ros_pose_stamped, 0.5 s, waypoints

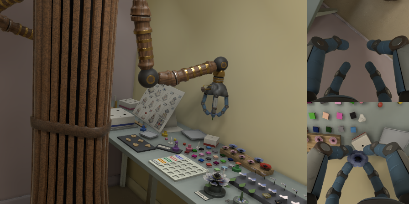R 287 -679 216, 0 -1 -100, 100 0 0, 40, tips 0 -29 179, 30 0 179, 0 31 179, -31 0 179. L 456 423 202, 0 0 -100, -77 -64 0, 60, tips 0 40 179, 40 0 179, 0 -40 178, -39 0 179. Base. Camera -1518 -606 709, 96 15 -25, 18 -98 10
right_pose: {position: {x: 0.2872, y: -0.6795, z: 0.2156}, orientation: {x: 0.705, y: 0.709, z: -0.005, w: 0.002}}
right_gripper: {position: 0.0405}
right_thumb: {thumb_x: 0.0000, thumb_y: -0.0294, thumb_z: 0.1790}
right_index: {index_x: 0.0296, index_y: 0.0001, index_z: 0.1787}
right_middle: {middle_x: 0.0001, middle_y: 0.0307, middle_z: 0.1791}
right_ring: {ring_x: -0.0307, ring_y: -0.0001, ring_z: 0.1790}
left_pose: {position: {x: 0.4562, y: 0.4230, z: 0.2022}, orientation: {x: -0.906, y: 0.424, z: 0.001, w: 0.000}}
left_gripper: {position: 0.0602}
left_thumb: {thumb_x: 0.0000, thumb_y: 0.0402, thumb_z: 0.1790}
left_index: {index_x: 0.0397, index_y: 0.0000, index_z: 0.1788}
left_middle: {middle_x: 0.0000, middle_y: -0.0396, middle_z: 0.1785}
left_ring: {ring_x: -0.0393, ring_y: 0.0000, ring_z: 0.1790}
base: {forward: 0.0000, left: 0.0000, turn_left: 0.000}

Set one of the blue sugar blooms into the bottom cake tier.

right_pose: {position: {x: 0.3740, y: -0.5002, z: 0.2146}, orientation: {x: 0.692, y: 0.722, z: -0.001, w: -0.001}}
right_gripper: {position: 0.0264}
right_thumb: {thumb_x: 0.0000, thumb_y: -0.0247, thumb_z: 0.1771}
right_index: {index_x: 0.0238, index_y: 0.0002, index_z: 0.1761}
right_middle: {middle_x: -0.0008, middle_y: 0.0241, middle_z: 0.1764}
right_ring: {ring_x: -0.0247, ring_y: -0.0007, ring_z: 0.1770}
left_pose: {position: {x: 0.4562, y: 0.4235, z: 0.2021}, orientation: {x: -0.906, y: 0.424, z: 0.001, w: 0.000}}
left_gripper: {position: 0.0606}
left_thumb: {thumb_x: 0.0000, thumb_y: 0.0401, thumb_z: 0.1790}
left_index: {index_x: 0.0394, index_y: 0.0000, index_z: 0.1789}
left_middle: {middle_x: 0.0000, middle_y: -0.0402, middle_z: 0.1788}
left_ring: {ring_x: -0.0402, ring_y: 0.0000, ring_z: 0.1789}
